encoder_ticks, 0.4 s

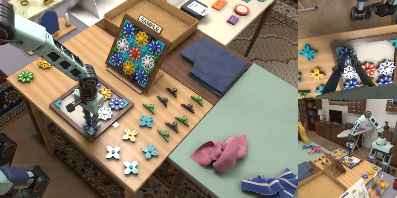R joints 44 38 10 111 -11 32 -35, 399 -275 45, 0 0 -100, -13 99 0, 21. Torso joints 347. Base. Camera -37 -828 1142, 50 33 -80, 65 -75 9
2553,2482,2156,3308,1921,2411,1649,21,347,0,0,2048

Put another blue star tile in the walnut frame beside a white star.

2553,2481,2156,3308,1921,2411,1649,36,347,0,0,2048
